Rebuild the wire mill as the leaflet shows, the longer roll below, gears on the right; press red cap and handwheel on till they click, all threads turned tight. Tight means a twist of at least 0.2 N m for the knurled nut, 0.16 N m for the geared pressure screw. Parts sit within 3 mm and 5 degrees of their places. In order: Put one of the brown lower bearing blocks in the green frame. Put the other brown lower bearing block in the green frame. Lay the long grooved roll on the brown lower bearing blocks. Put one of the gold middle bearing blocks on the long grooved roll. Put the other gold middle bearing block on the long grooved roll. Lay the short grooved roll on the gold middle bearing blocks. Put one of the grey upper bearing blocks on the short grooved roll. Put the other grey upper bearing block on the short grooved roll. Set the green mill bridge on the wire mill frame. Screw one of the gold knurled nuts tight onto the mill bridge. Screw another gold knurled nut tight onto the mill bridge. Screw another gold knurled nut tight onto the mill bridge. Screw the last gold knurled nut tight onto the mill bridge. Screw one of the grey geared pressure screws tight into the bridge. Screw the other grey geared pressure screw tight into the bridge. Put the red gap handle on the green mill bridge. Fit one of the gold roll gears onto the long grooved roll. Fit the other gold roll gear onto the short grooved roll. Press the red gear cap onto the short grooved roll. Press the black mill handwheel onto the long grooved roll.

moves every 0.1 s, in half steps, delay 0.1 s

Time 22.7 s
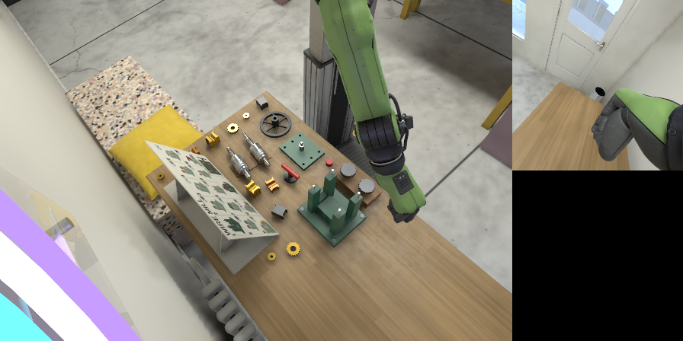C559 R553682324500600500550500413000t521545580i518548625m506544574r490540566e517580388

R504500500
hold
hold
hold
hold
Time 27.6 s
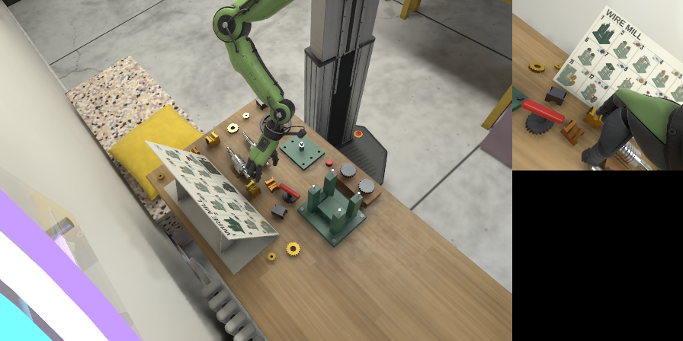C559 R476746390498600495428495431078t516499625i520595627m504589625r487581623e461652457

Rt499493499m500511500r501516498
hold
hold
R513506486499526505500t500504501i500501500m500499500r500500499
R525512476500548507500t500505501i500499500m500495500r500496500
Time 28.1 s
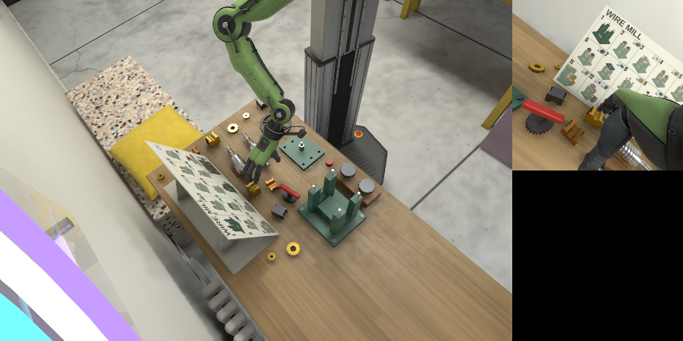C559 R475746389497600495427495432096t515488623i521602625m504606626r488606622e461652457

R536516482501538502500r500495500
R533516490503514498500m500496500
R528520493504502495500
R525524495503500494500
R520524495503500494500
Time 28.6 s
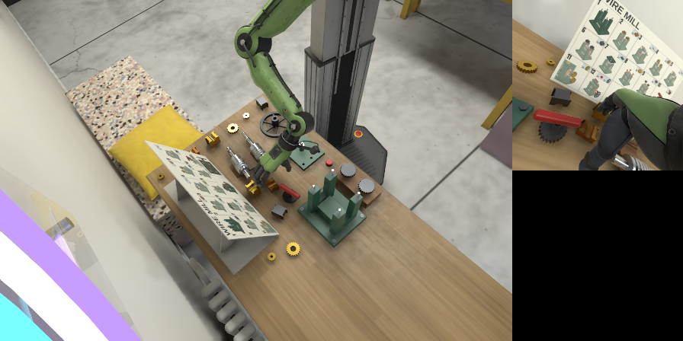C559 R484751386497600499414496450093t515493624i521601626m504601626r488601622e473670458

R517522497501500495500
R511520498502500496500
R502520499
R499518498501500497500
R498516501501500497500
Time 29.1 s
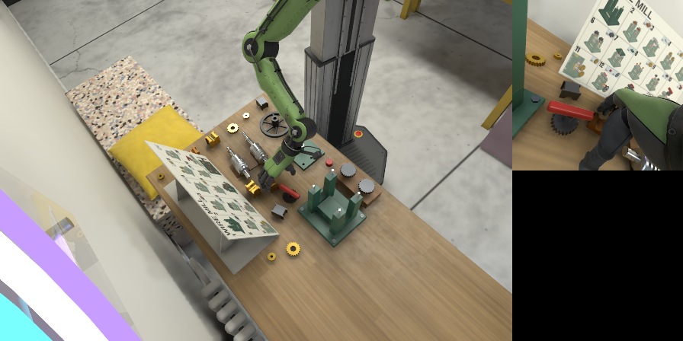C559 R487756385501600501414501450093t515493624i521601626m504601626r488601622e478675458

R498512501
R500508500
hold
R500502500500500500500
R501502502
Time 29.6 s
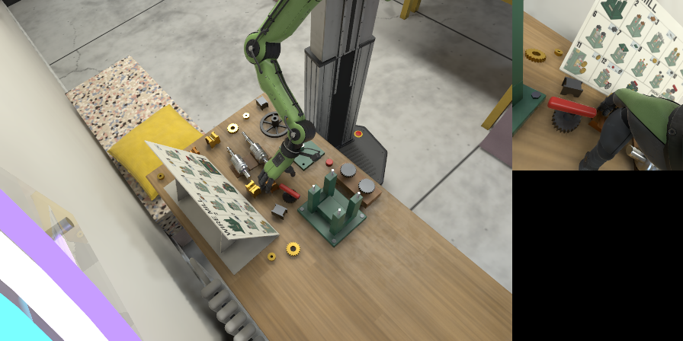C559 R487759385502600501414502450093t515493624i521601626m504601626r488601622e480677458

R505502504
R506502506502500499500
R508502507
R509502508501500497500
R510502510i500499500
